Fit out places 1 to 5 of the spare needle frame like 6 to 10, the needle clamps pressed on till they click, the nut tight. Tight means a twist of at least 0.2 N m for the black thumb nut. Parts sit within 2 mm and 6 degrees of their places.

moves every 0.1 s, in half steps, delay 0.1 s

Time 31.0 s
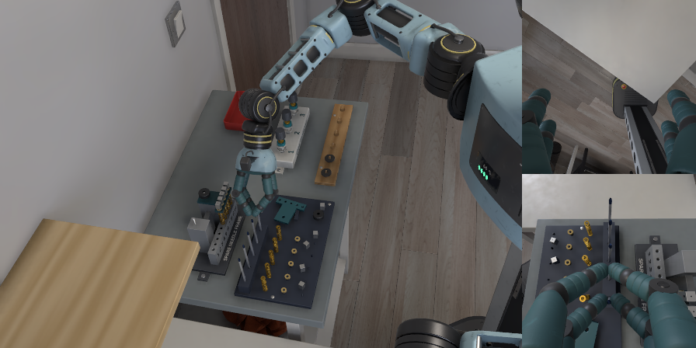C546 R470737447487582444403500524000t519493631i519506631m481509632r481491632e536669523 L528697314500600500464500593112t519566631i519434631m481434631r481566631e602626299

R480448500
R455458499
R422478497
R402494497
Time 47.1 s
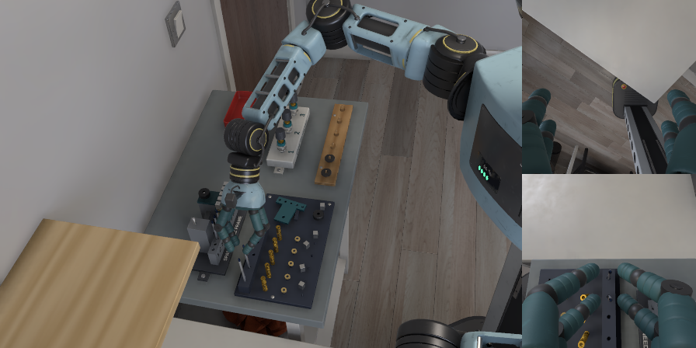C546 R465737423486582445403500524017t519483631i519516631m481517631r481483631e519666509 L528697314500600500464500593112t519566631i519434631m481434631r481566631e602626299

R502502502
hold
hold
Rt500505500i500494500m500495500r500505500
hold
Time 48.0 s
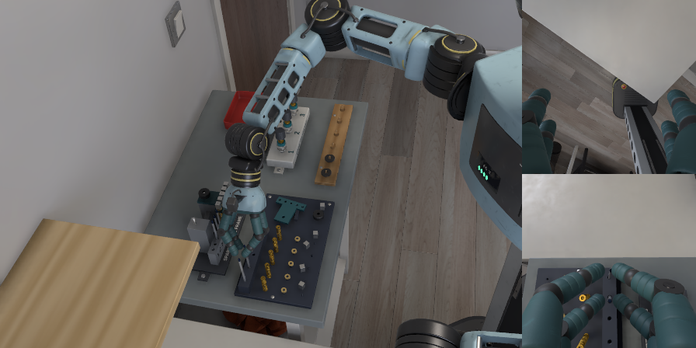C546 R465739423486582444403500524005t519489631i519510631m481511631r481489631e518667508 L528697314500600500464500593112t519566631i519434631m481434631r481566631e602626299

Rt500505500m500494500r500505500
Rt500502499i500496498m500496498r500504498
R502490500t500502498i500495497m500495497r500505497
R502472500t500502498
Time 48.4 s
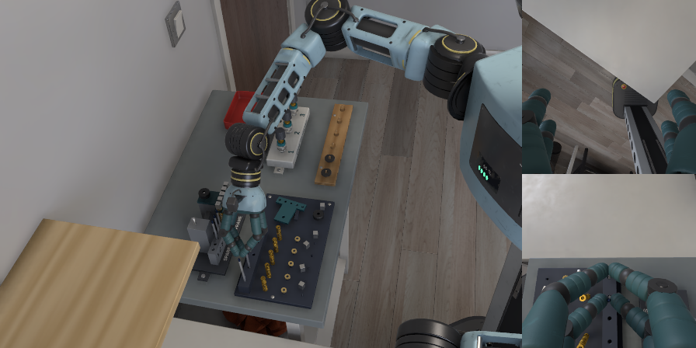C546 R465739423486582444403500524000t519493632i519506632m481508632r481491632e518667508 L528697314500600500464500593112t519566631i519434631m481434631r481566631e602626299

R502454500
R502444502
R494446509
R474452523
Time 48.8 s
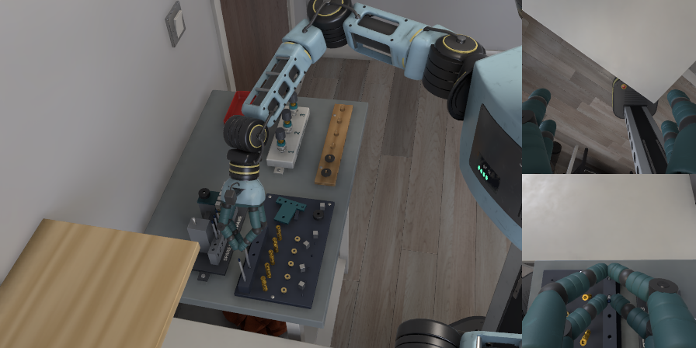C546 R465733423486582444403500524000t519493631i519506631m481508631r481491631e520665510 L528697314500600500464500593112t519566631i519434631m481434631r481566631e602626299

R449468541
R424486560
R419502563
R427508553
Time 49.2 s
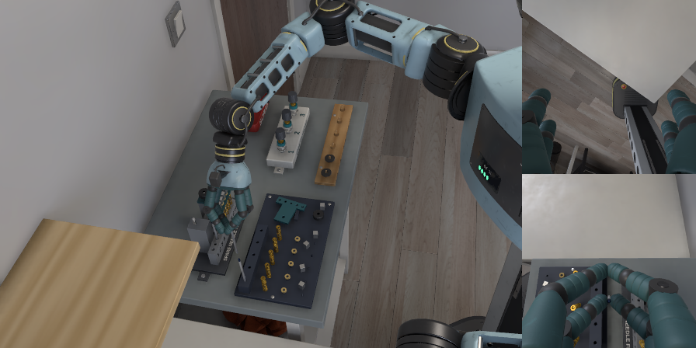C546 R456727429486582444403500524000t519493631i519506631m481508631r481491631e520665510 L528697314500600500464500593112t519566631i519434631m481434631r481566631e602626299

R448508537t500502499
hold
Ri500497498
hold
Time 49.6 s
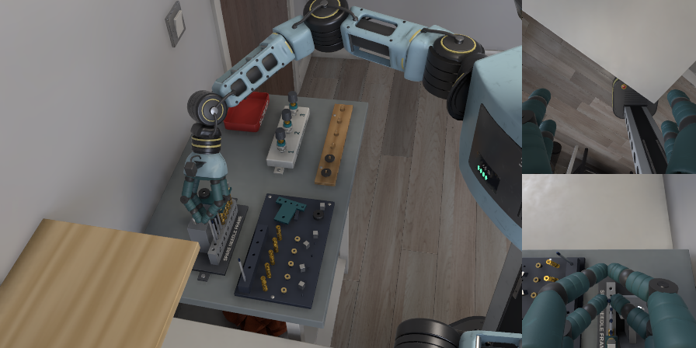C546 R446728437487582444403501524000t519493631i519505631m481508631r481491631e517666507 L528697314500600500464500593112t519566631i519434631m481434631r481566631e602626299

R502498500
hold
hold
hold
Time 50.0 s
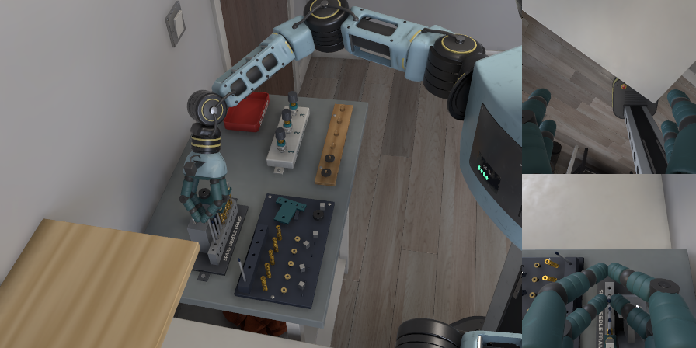C546 R445728437486582444403500524000t519493631i519506630m481508631r481491631e517666507 L528697314500600500464500593112t519566631i519434631m481434631r481566631e602626299

hold
hold
R504504499
R502512500
R502524500
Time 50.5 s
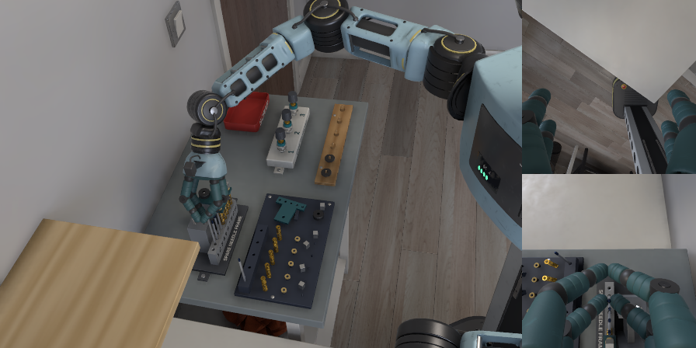C546 R445728437486582444403500524000t519493631i519506630m481508631r481491631e517666507 L528697314500600500464500593112t519566631i519434631m481434631r481566631e602626299

R502530500
R502536500e490504490
R502538502
R502536502
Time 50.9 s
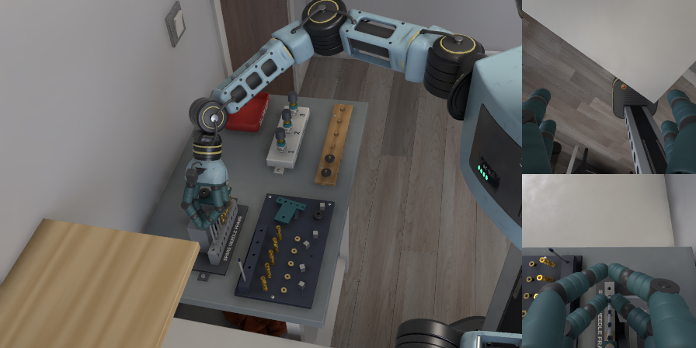C546 R445734437486582444403500524000t519493631i519506630m481508631r481491631e516667506 L528697314500600500464500593112t519566631i519434631m481434631r481566631e602626299

R504530501
hold
hold
R502500500
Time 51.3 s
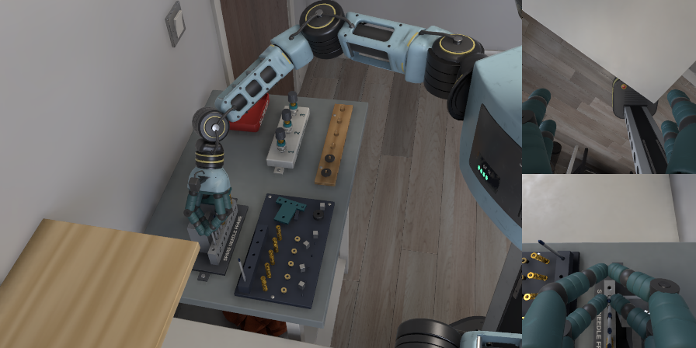C546 R445739437486582444403500524000t519493631i519506630m481508631r481491631e515669505 L528697314500600500464500593112t519566631i519434631m481434631r481566631e602626299

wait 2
R502496500
Rt500499500i500500499m500498499r500502499
Rt500494500i500507500m500504499r500496499
R502492500t500491501i500511501m500508500r500492500
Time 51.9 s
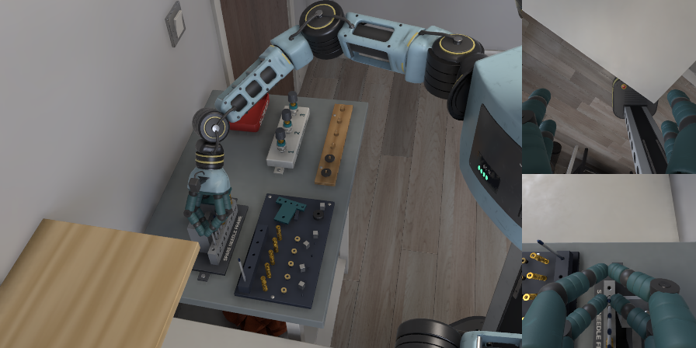C546 R445739437486582444403500524000t519492631i519506630m481509631r481491631e515669505 L528697314500600500464500593112t519566631i519434631m481434631r481566631e602626299

R502474502m500508500r500492500
R505454497
R522448475t500498500r500498500
R543456449m500501500
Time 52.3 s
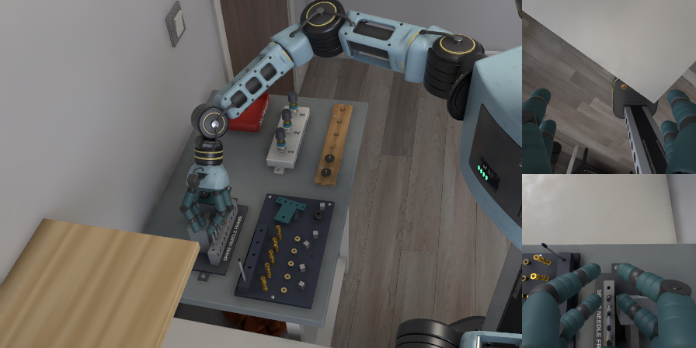C546 R445736437486582444403500524016t519484631i519516631m481516631r481483631e516668506 L528697314500600500464500593112t519566631i519434631m481434631r481566631e602626299

R564476420
R575496406
R572518408e483490477
R561534425
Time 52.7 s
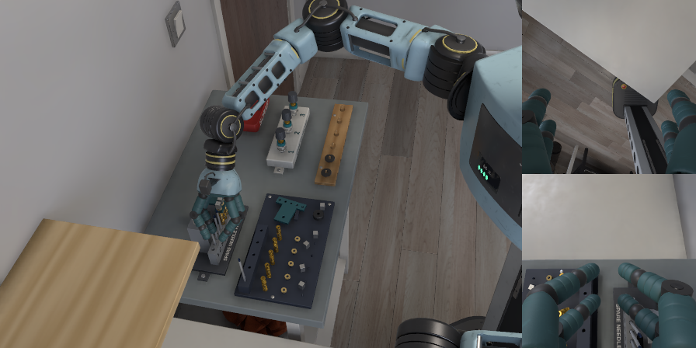C546 R455730425486582445403500524018t519483631i519517631m481517631r481483631e516665506 L528697314500600500464500593112t519566631i519434631m481434631r481566631e602626299

R538542454
R520544480
R507530496
hold
